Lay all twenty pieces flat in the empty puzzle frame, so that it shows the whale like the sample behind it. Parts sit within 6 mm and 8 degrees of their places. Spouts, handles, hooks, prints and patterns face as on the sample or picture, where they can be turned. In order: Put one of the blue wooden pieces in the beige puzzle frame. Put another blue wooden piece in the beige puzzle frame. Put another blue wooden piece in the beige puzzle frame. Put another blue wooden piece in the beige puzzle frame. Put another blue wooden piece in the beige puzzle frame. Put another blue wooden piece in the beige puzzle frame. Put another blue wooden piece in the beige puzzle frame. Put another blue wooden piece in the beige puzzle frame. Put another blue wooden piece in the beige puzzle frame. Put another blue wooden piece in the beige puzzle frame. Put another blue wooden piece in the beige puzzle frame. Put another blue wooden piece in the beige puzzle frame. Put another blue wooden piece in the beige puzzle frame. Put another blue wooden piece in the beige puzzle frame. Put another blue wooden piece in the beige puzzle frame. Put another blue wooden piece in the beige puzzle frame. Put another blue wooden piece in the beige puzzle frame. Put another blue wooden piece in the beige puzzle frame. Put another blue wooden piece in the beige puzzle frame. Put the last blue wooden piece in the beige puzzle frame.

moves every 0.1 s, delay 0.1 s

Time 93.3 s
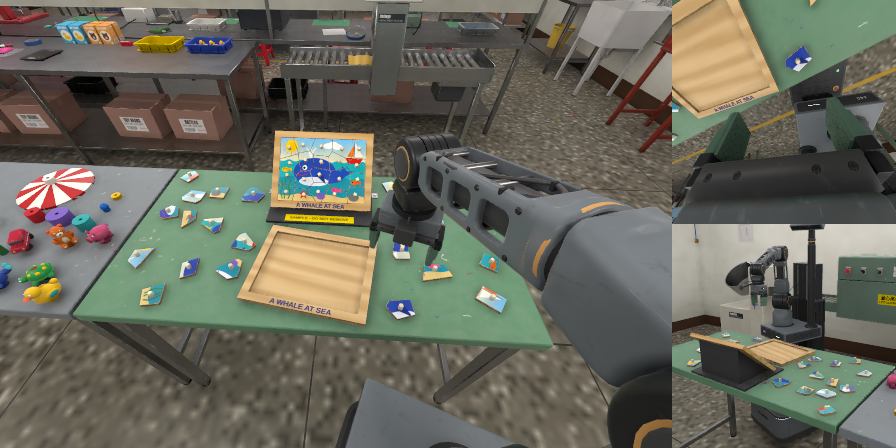C547 R532605328500600500593500462094e549537247

hold
R500498500
R500493500e500493500
R500485500e500484500
R500479500e500479500
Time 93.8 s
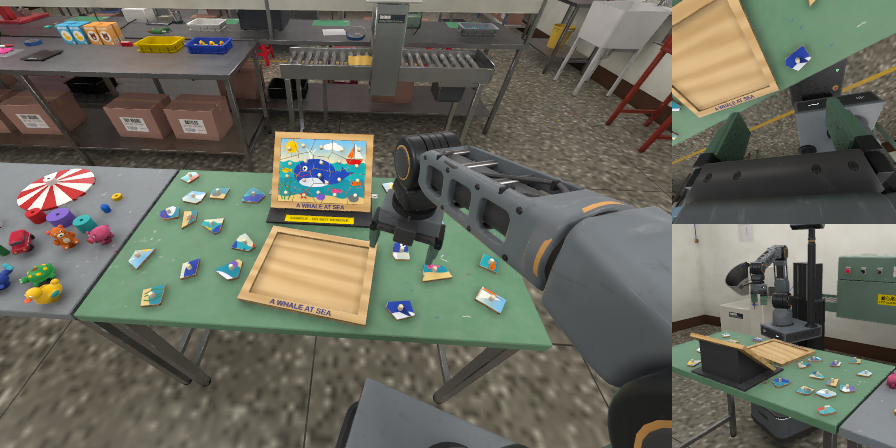C547 R532604328500600500593500462094e549538247

R500475500e500479499
R500475500e500480499
R500478500e500480500
R500481500e500480500
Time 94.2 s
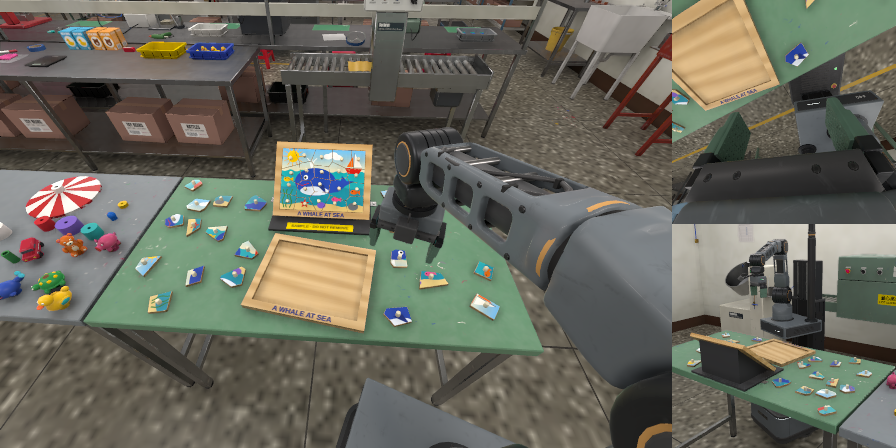C547 R532603328500600500593500462094e549538247

R500481500e500480500
R500481500e500480500
R500480500e500480500
R500480500e500480500
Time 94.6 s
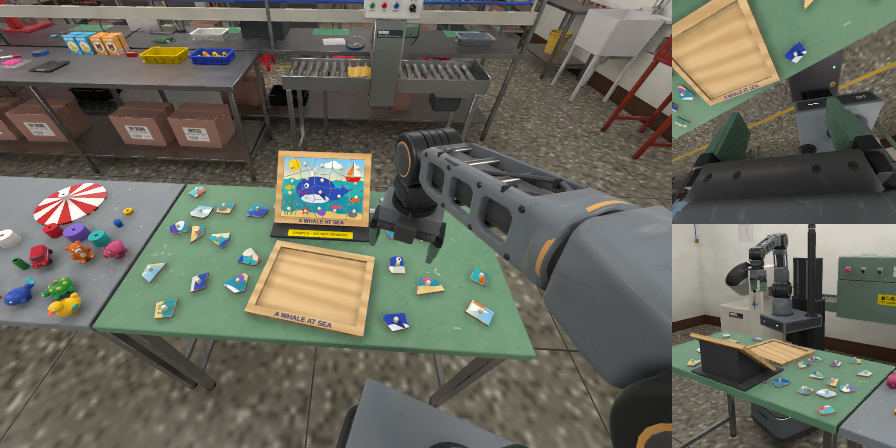C547 R532603328500600500593500462094e549538247

R501480500e500480500
R501481500e500480500
R500484500e500480501
R500489500e500482501
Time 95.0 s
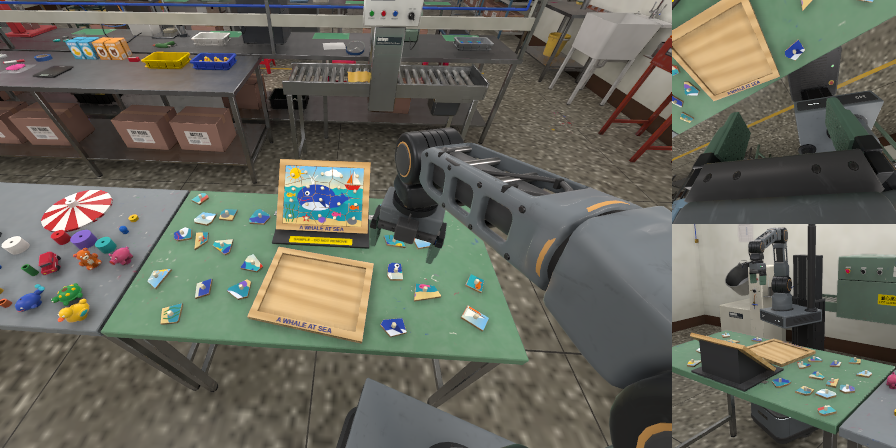C547 R532604328500600500593500462094e549537247

R500495500
hold
hold
hold
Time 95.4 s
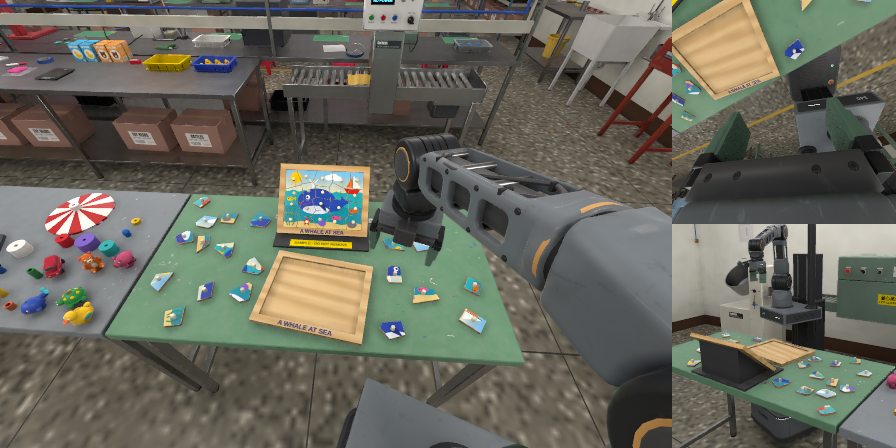C547 R532605328500600500593500462094e549537247

hold
R495501506502497499500
R490503514503494499500
R485506522505492499500
R481508528507490498500
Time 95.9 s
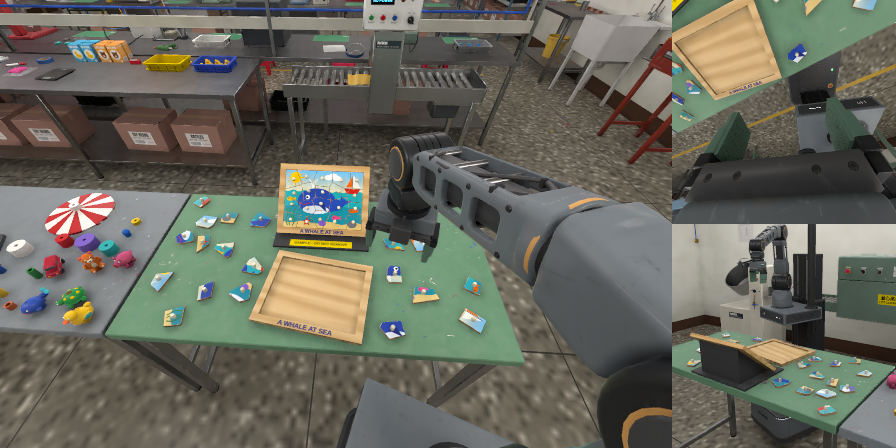C547 R530605331501600502594500466094e549537249

R476509533507489498500
R472511538507488498500
R471512540507488499500
R471511540508489500500
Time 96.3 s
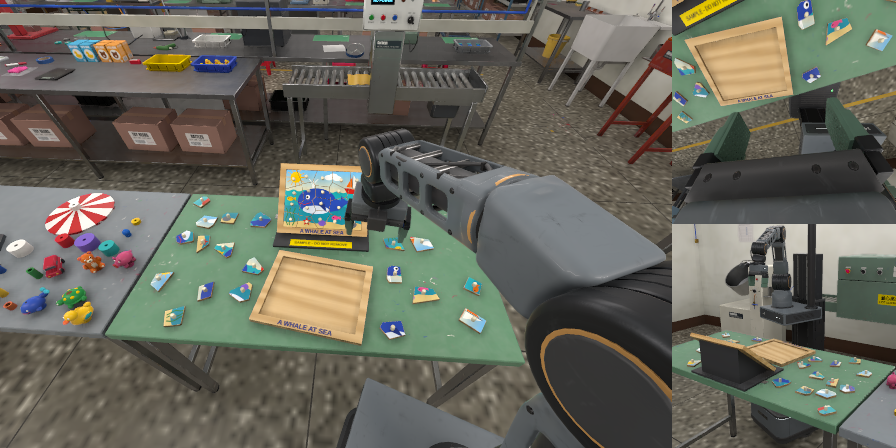C547 R520610345503599512598500482094e544539260

R471510540508489500500
R470511540508488500500
R470511540508488500500
R471510539508489501500
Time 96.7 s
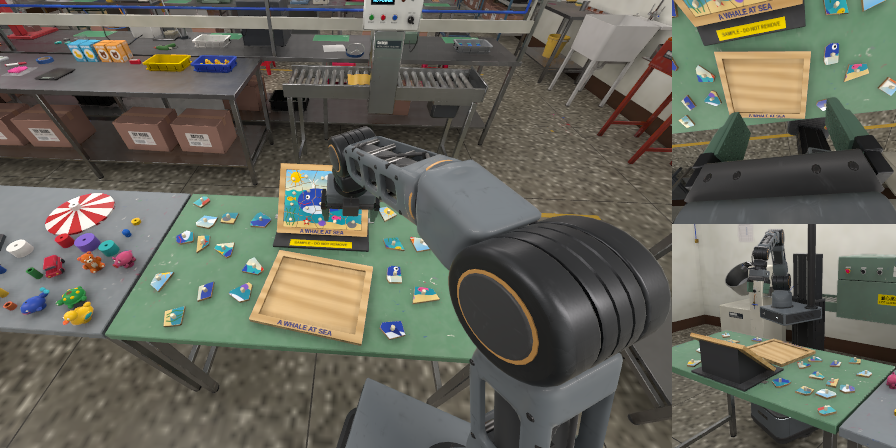C547 R507615362500597523600500500094e537545274

R475509533508489501500
R481507526507489501500
R488503517506491501500
R493501510505494501500
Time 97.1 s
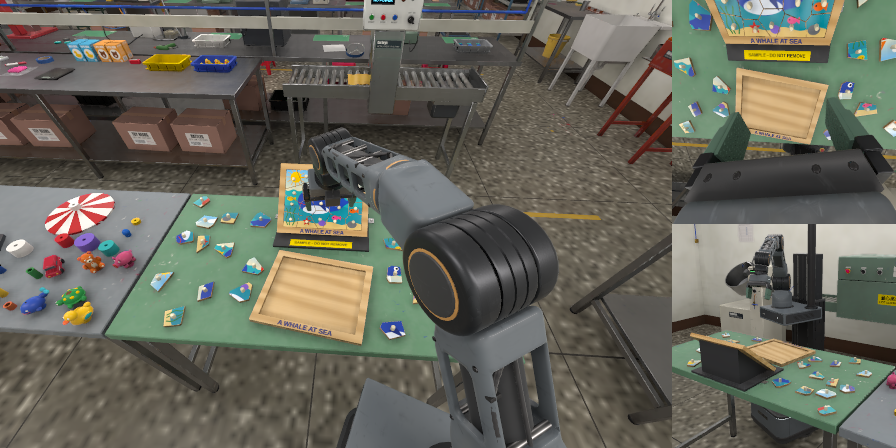C547 R496619377495594533599500516094e532553284

R497500504503497501500
hold
hold
hold
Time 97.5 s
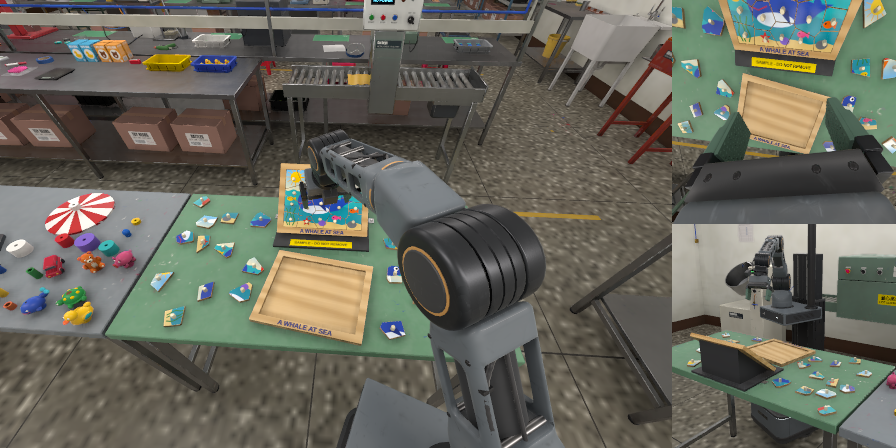C547 R494619379492593537598500522094e531554285

hold
R508502496499502500460
R516505492498504500460
R525507487498506500460
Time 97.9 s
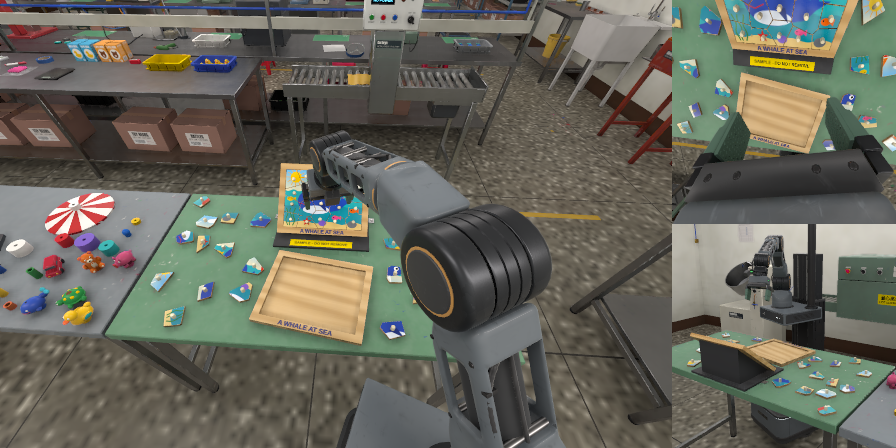C547 R496620378493593536598500520094e532553284

R532510483498507499500
R540512478498507499460
R544514476497508500460
R546515475497508500467
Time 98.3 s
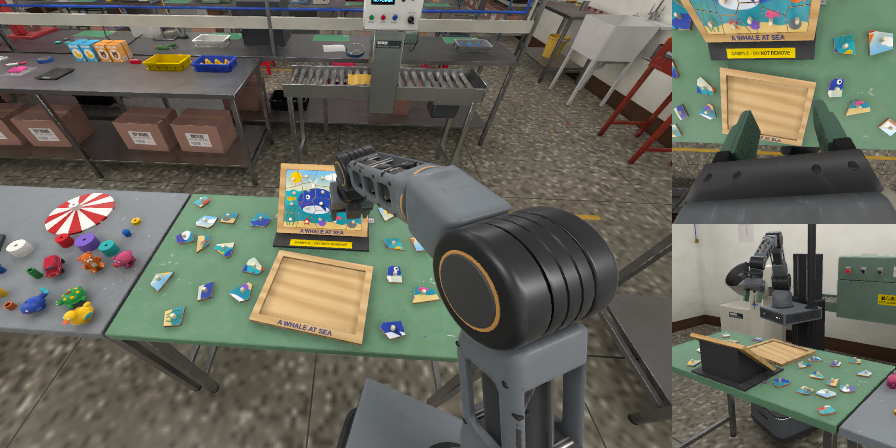C547 R511624370497594534600500510062e537548279

R546516475497508499500
R546516475497508499500
R546516476497508500500
R546516476498508500500
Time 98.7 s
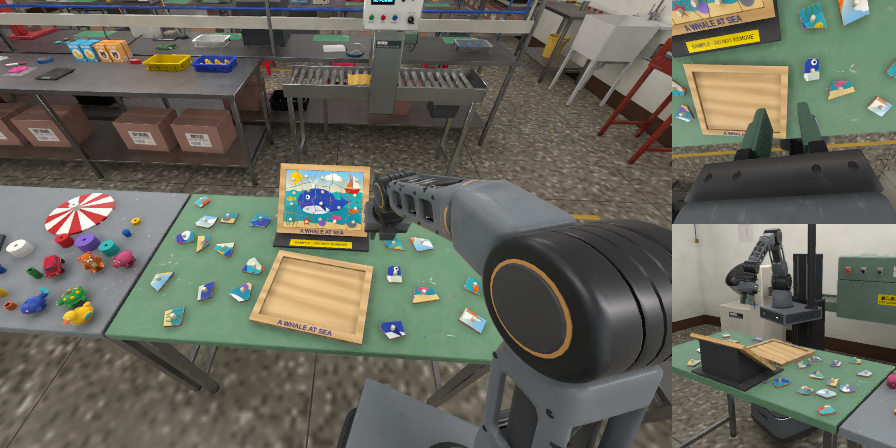C547 R531631359501595530600500497034e544543272

R545516475498508500500
R545516475497508500500
R545517476497508500500
R545518476497508500500
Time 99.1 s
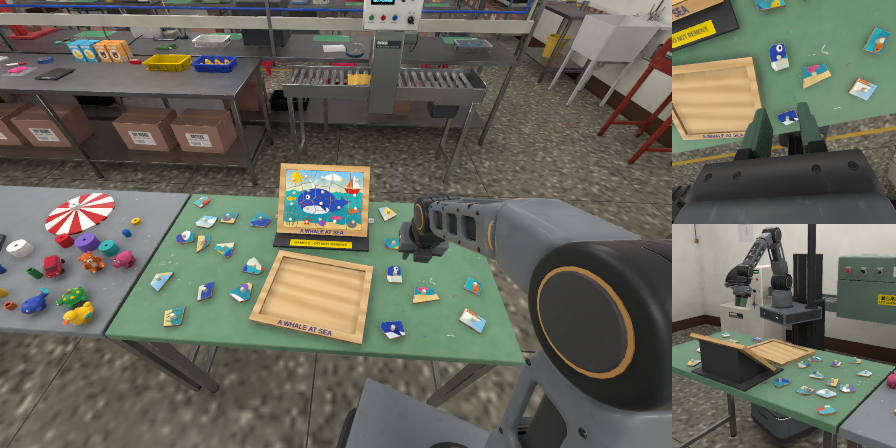C547 R551638348503596527599501486034e550541266

R545517475497508500500
R545516475498508500500
R546516476498508500500
R546517476497508500500
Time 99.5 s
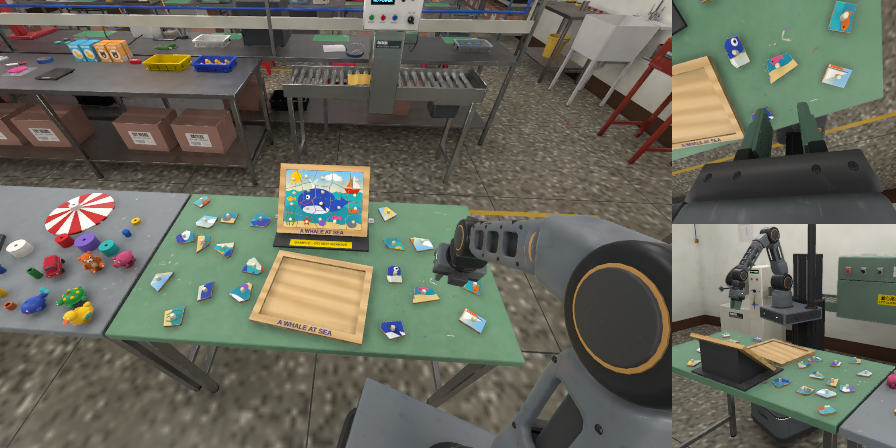C547 R571646338506597523596501474034e555540264

R545517475497507500500
R545516476498507500500
R546516475497508500500
R546517476497508501500
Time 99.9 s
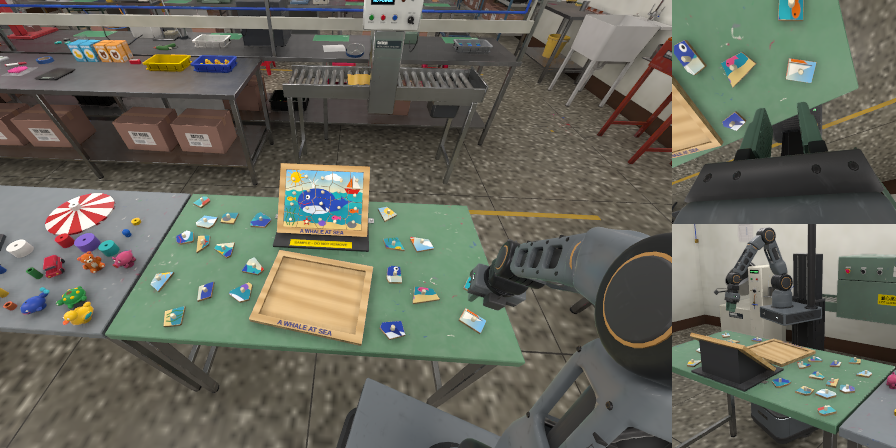C547 R591653327507598519593500463034e562541265

R546516476498508501500
R546515476498508500500
R546515475497508500500
R547514476497508501500
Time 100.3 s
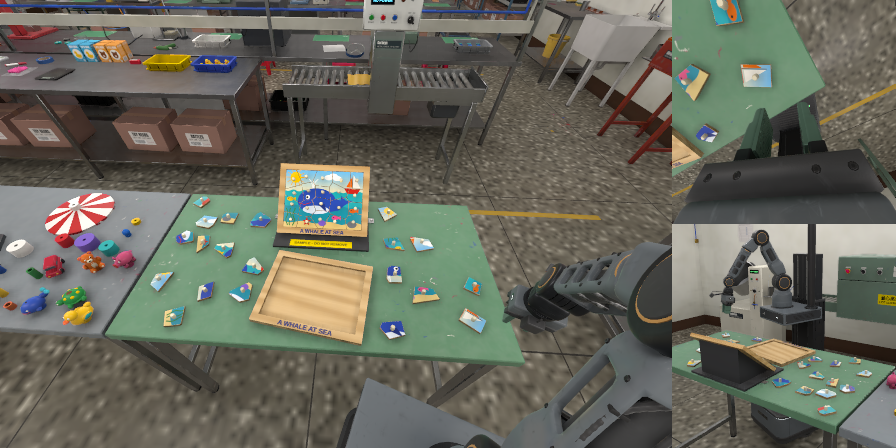C547 R610660316507599514588500452034e572544267

R547514476498508501500
R547513475498508501500
R547512475498508501500
R547512476498508500500
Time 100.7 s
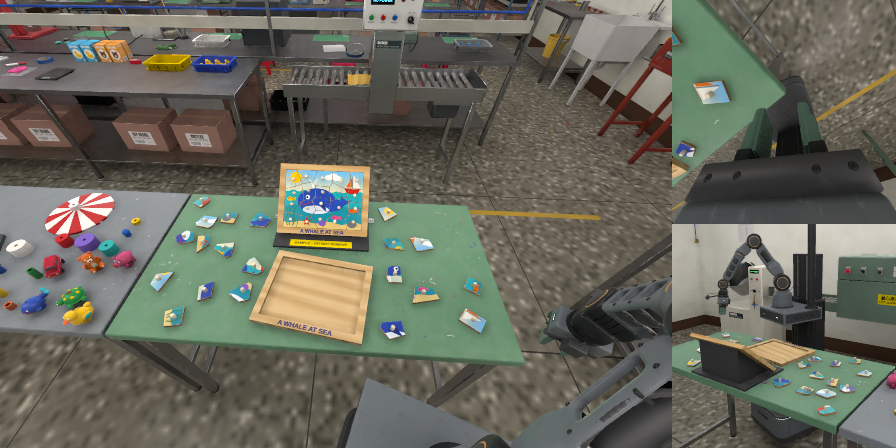C547 R631666305507599510581501442034e584549267

R547512476498508501500
R547510475498508501500
R548509475497508501500
R548508475497508501500
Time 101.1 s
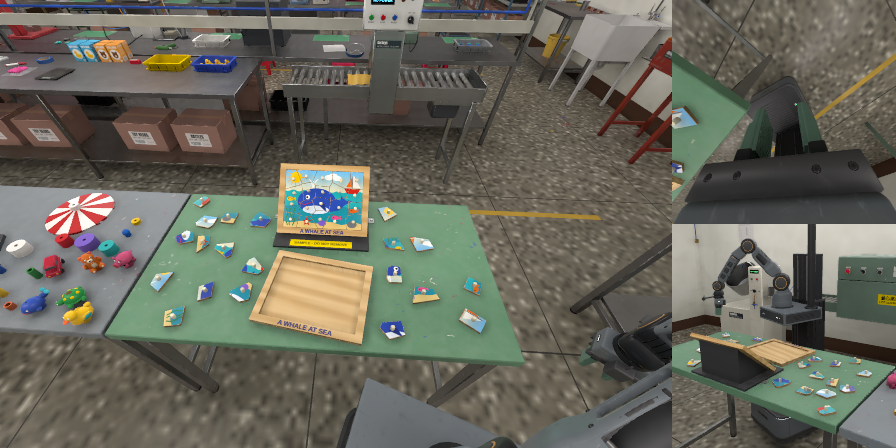C547 R651671294506600507574501432034e596556265

R548508475498508501500
R547507475499507501500
R547506475498507501500
R547505475498508501500
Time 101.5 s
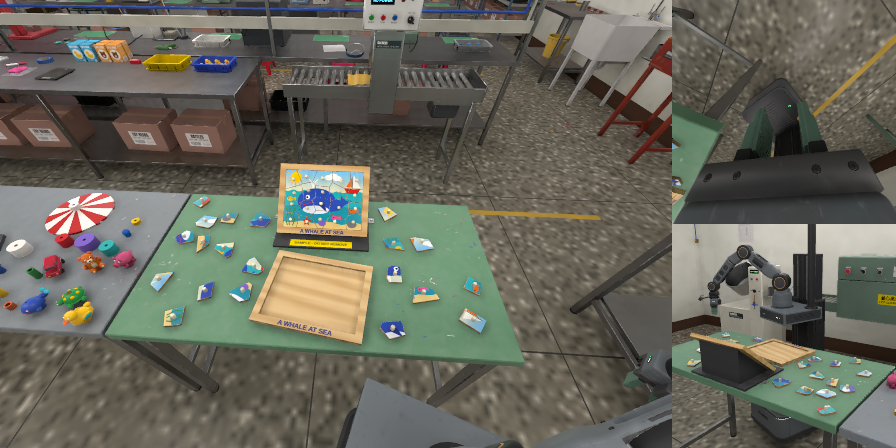C547 R674675281503600503564500423034e611569260

R545506476498508502500
R537508480499508502500
R528510485499508501500
R517509491499506500500
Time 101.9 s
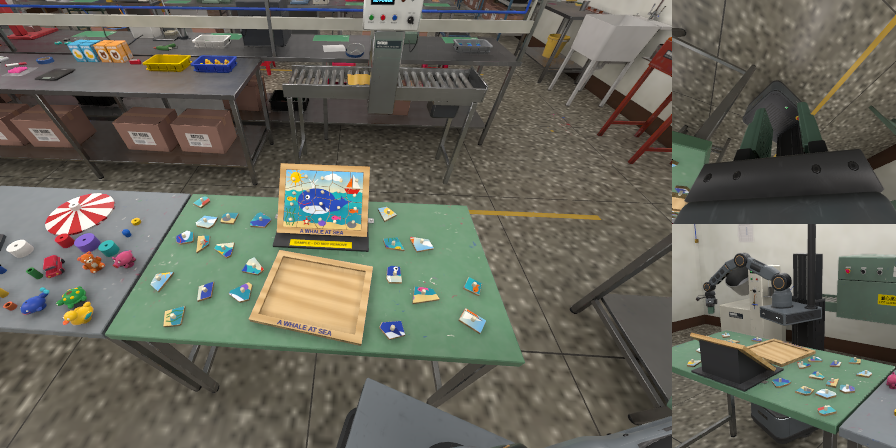C547 R689677273501600501555501417034e619579257

R507508496499504500500
R502504499
hold
R500500501500500500500
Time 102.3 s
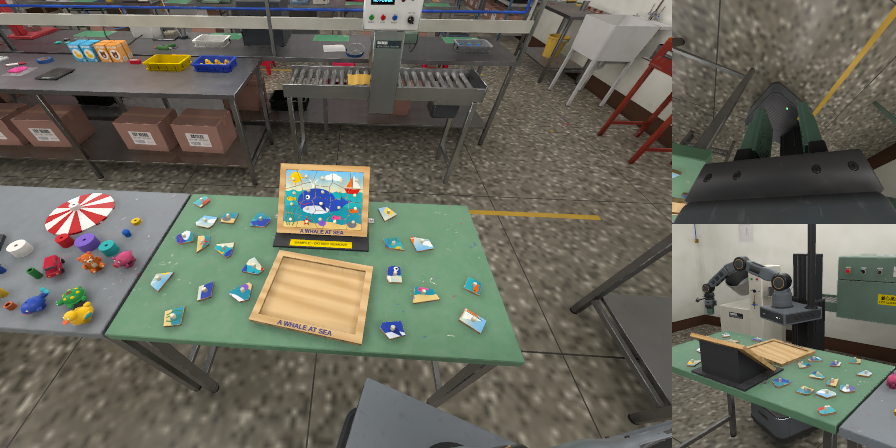C547 R692680271500600500551500414034e622585256

hold
hold
B501500505
B502500514
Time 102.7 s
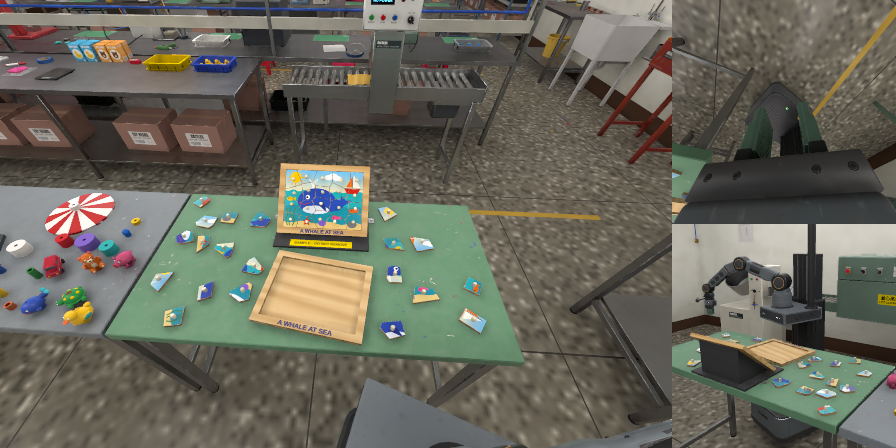C547 R692680271500600500551500414034e622585256

B502500525
B503500535
R500499501 B505500544
B506500552
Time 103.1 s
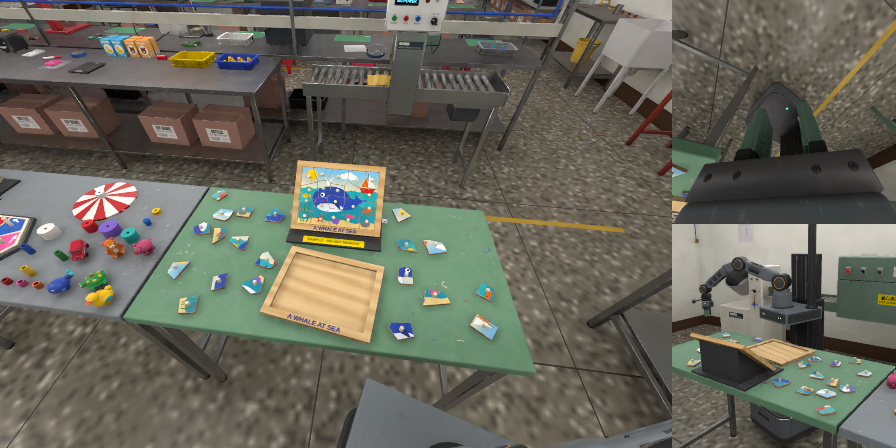C547 R692680271500600500551500414034e622585256

B506500559
R499500500 B507500565
B507501570
B508501575
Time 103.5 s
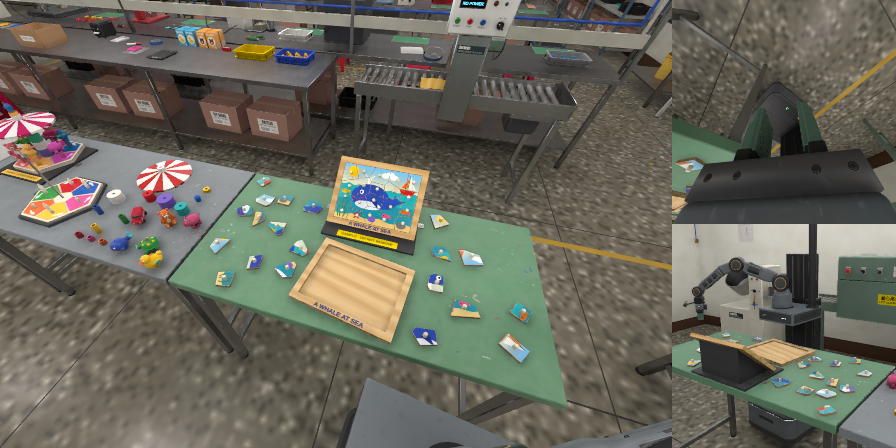C547 R692680272500600500551500414034e622585254

B508501578
B509501580
R500500501 B509501581
B509501580
